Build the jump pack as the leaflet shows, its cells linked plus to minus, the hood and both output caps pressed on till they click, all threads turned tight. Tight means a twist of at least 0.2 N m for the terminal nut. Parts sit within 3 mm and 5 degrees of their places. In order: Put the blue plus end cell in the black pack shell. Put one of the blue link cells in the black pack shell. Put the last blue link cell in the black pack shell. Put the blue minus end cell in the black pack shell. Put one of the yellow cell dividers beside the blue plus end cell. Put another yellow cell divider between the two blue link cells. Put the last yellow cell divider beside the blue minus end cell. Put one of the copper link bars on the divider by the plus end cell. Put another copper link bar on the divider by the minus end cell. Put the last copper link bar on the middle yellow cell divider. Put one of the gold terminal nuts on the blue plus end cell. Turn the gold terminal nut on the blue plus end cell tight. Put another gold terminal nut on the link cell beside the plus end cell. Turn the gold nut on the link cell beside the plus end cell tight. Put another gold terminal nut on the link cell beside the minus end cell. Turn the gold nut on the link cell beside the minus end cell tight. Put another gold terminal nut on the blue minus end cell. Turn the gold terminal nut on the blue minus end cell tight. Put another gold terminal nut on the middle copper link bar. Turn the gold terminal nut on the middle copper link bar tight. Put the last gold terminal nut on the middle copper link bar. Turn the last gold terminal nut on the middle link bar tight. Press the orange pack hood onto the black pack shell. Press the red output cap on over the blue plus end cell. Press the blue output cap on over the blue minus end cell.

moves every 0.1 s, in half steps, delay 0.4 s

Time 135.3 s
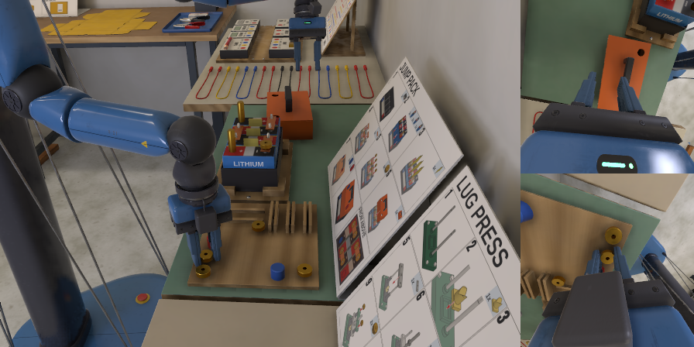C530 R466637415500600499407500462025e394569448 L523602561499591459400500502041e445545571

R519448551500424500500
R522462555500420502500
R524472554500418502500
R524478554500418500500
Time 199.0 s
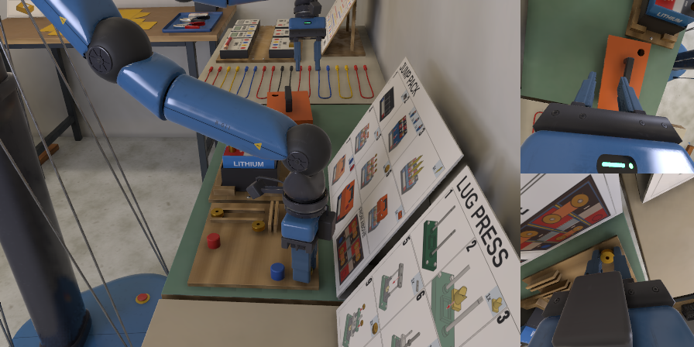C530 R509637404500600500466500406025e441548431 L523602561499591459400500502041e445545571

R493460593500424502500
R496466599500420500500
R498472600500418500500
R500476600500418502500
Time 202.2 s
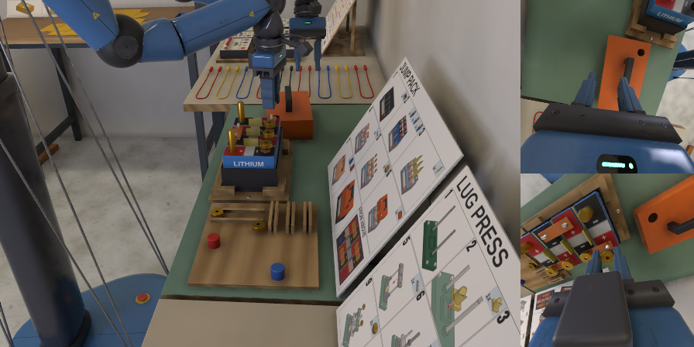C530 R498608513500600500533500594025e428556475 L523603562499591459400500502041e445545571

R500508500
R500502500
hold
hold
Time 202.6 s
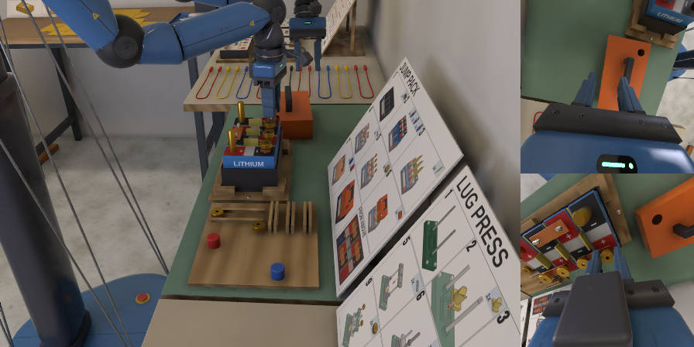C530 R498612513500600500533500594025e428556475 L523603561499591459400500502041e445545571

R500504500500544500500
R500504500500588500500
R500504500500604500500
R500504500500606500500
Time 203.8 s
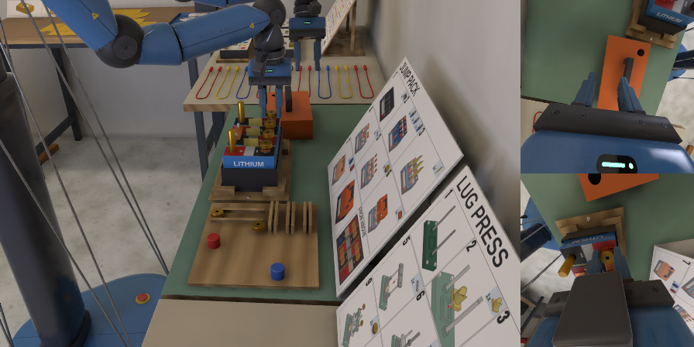C530 R498613513500600500598500482025e428556475 L523602561499591459400500502041e445545571

R500504500500606500500
R500504500500606500500
R500504500500606500500
R500504500500606500500
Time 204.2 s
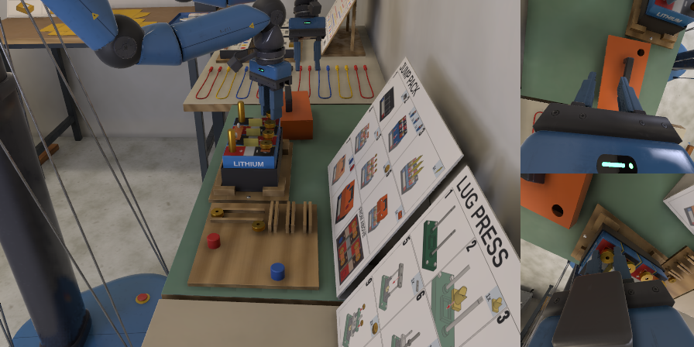C530 R498613513500600500556500417025e428556475 L523602561499591459400500502041e445545571

R500504500500604500500
R500504500500606500500
R500504500500606500500
R500504500500606500500
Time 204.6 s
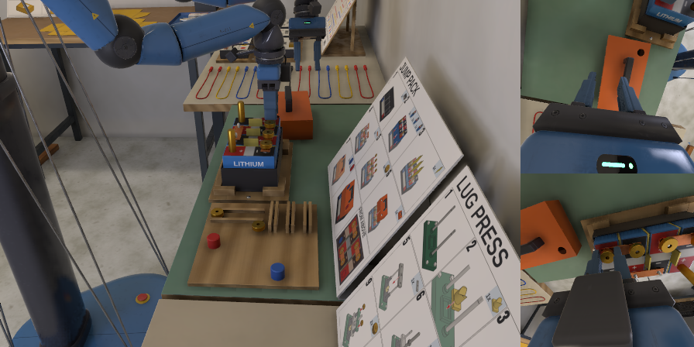C530 R498613513500600500480500402025e428556475 L523602561499591459400500502041e445545571

R500504500500606500500
R500504500500606500500
R500504500500604500500
R500504500500604500500
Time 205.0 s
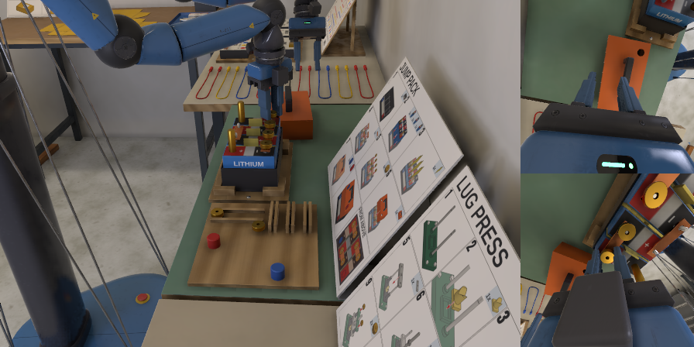C530 R498613513500600500416500445025e428556475 L523602561499591459400500502041e445545571

R500504500500606500500
R500504500500600500510
R500504500500562500508
R500504500500522500500
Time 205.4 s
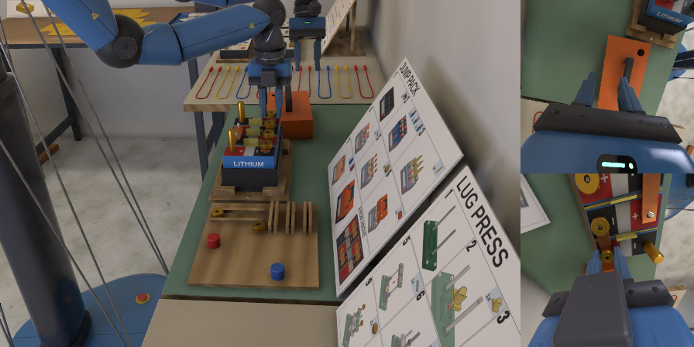C530 R498613513500600500401500511025e428556475 L523602561499591459400500502041e445545571

hold
R500502500
hold
R498498498500492500500
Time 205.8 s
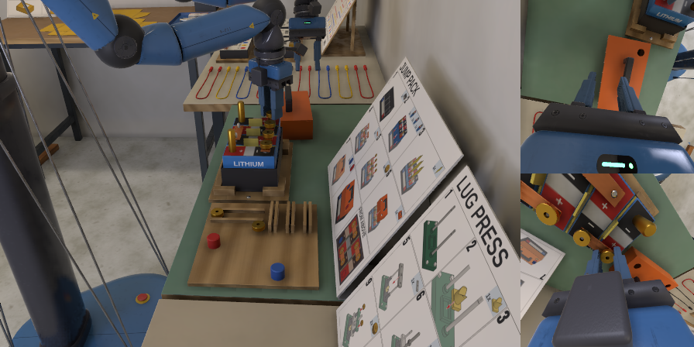C530 R498613513500600500429500570025e428556475 L523602561499591459400500502041e445545571

R498498498500456500500
R500500500500416500500
R500500500500396500500
R500498500500392500500
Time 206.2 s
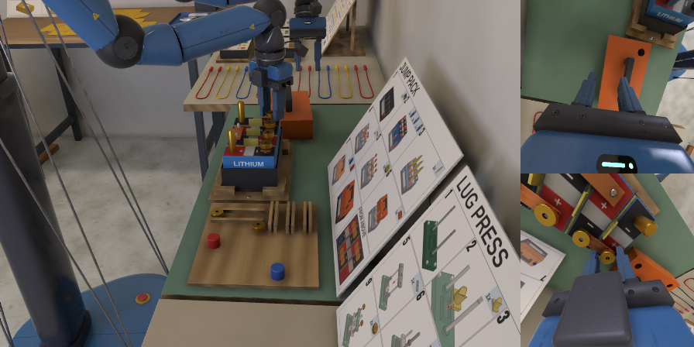C530 R498614513500600500429500571033e428556475 L523603561499591459400500502041e445545571

R500498500500394500500
R500500500500394500500
R498500500500392500500
R498498500500394500500
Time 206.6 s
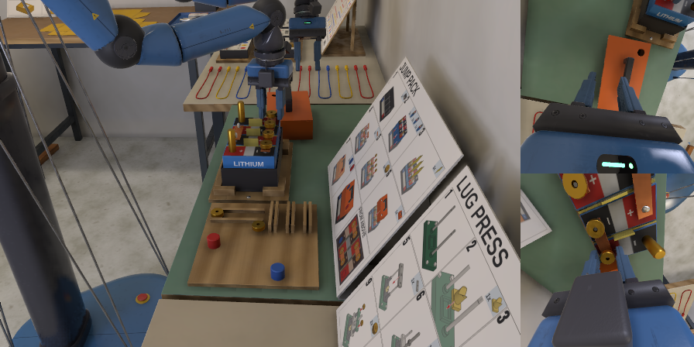C530 R498614513500600500401500515033e427556475 L523602561499591459400500502041e445545571

R500498500500394500500
R500500500500392500500
R500500500500392500500
R500498500500394500500
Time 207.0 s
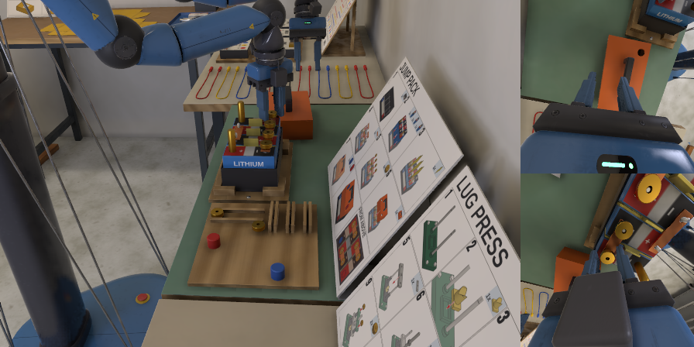C530 R498614513500600500421500438033e427556475 L523603561499591459400500502041e445545571

R500498498500394500500
R500498498500394500500
R498500500500394500500
R500500500500392500500
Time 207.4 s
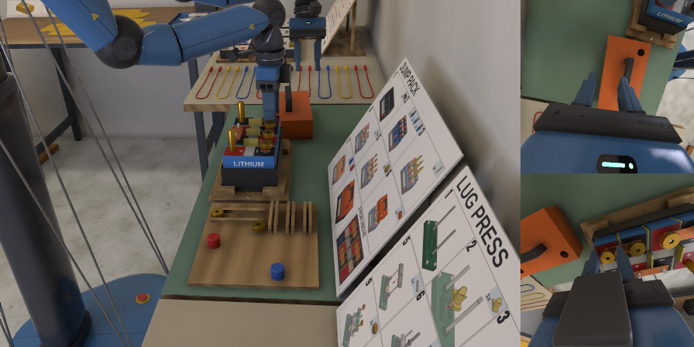C530 R498614513500600500491500400033e427556475 L523603561499591459400500502041e445545571

R500500500500392500500
R500498500500394500500
R500500500500394500500
R500500500500394500500
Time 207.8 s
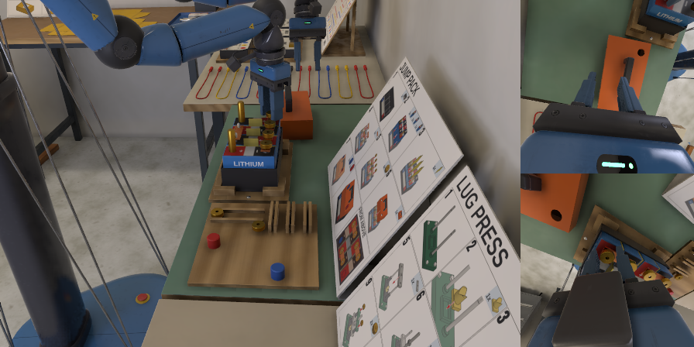C530 R498613513500600500558500418033e427556475 L523602561499591459400500502041e445545571

R498500500500394498500
R498498500500392498500
R500498500500392500500
R500498500500394500500
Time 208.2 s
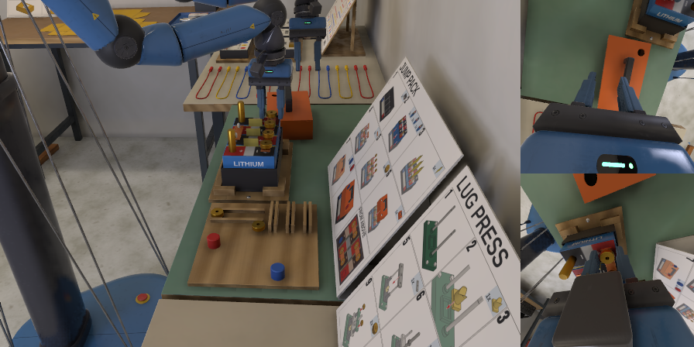C530 R498614513499600500600501496033e428556475 L523603561499591459400500502041e445545571

R500500500500394500500
R500500500500394500500
R500500500500392500500
R498500498500400500480
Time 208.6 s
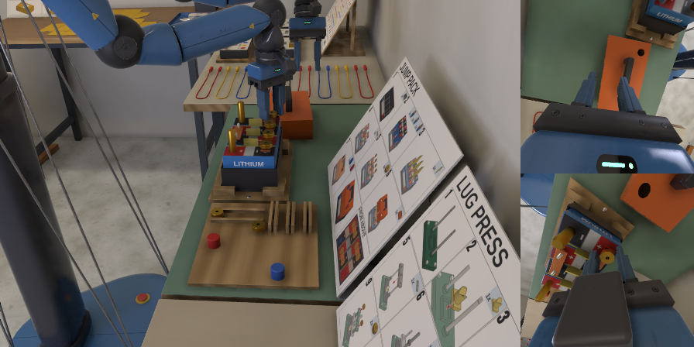C530 R498613513500600500571500570033e428556475 L523602561499591459400500502041e445545571

R498500500500436500500
R500500500500472500500
hold
hold
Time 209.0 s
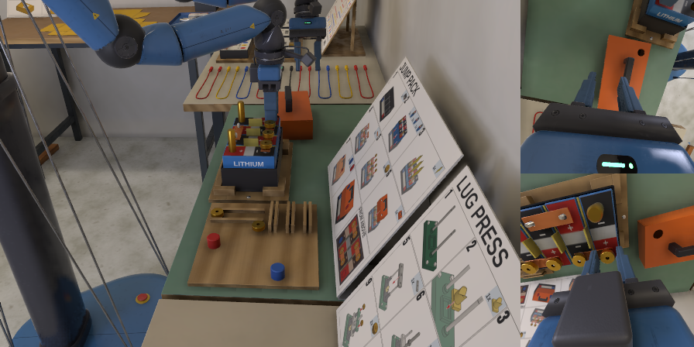C530 R498614513500600500508500600033e428556475 L523603561499591459400500502041e445545571

hold
R500498500
hold
hold
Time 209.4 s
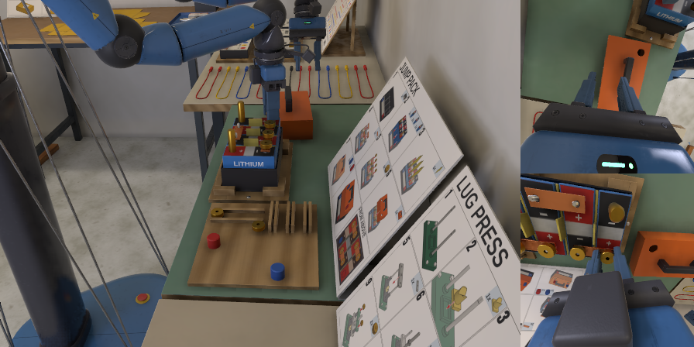C530 R498614513499600500478500598025e428556475 L523602561499591459400500502041e445545571

hold
hold
hold
R498496500
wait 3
R500496500500546500500
R500496500500590500500
R500496500500606498500
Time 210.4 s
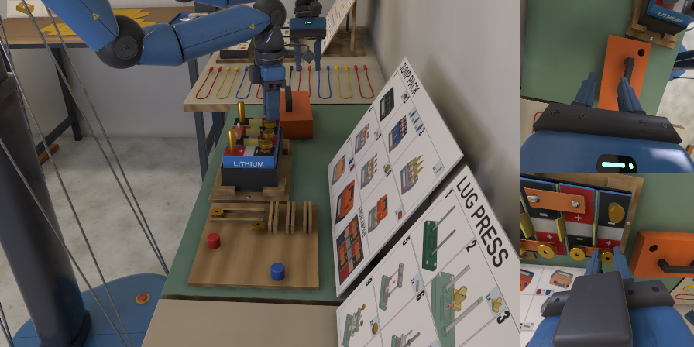C530 R498614513499600500478500598025e427556475 L523603561499591459400500502041e445545571

R500496498500606498500
R498496498500608500500
R498496498500608500500
R498496500500606500500
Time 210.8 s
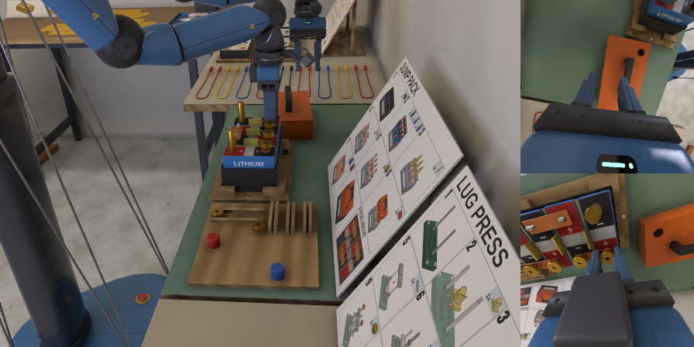C530 R497614513499600500521500598025e428556475 L523603561499591459400500502041e445545571

R498496500500606500500
R498496500500608500500
R498496498500608500500
R498496498500608500500
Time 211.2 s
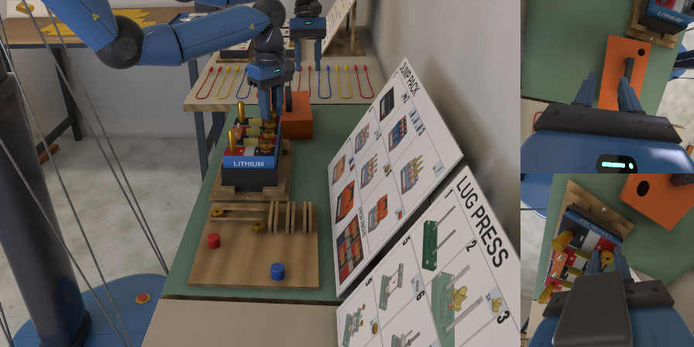C530 R498614513500600500586500551025e427556475 L523603562499591459400500502041e445545571

R498496498500608500500
R498496498500608500500
R498496500500608500500
R498496500500606500500
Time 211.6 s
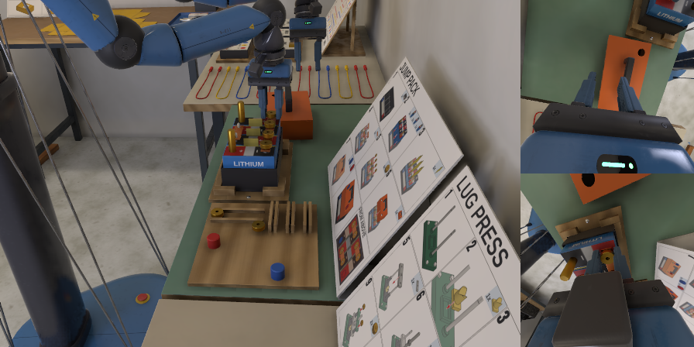C530 R498614513500600500596500473025e427556475 L523603561499591459400500502041e445545571

R498496500500606500500
R498496500500608500500
R498496500500608500500
R498496500500608500500
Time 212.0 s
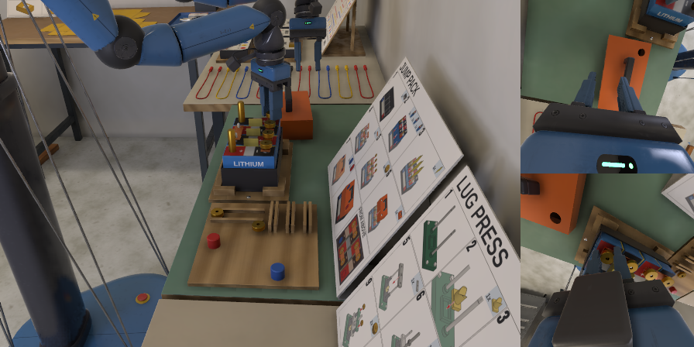C530 R498614513500600500546500411025e427556475 L523603561499591459400500502041e445545571

R498496500500608500500
R498496500500608500500
R498496500500608500500
R498496500500606500500
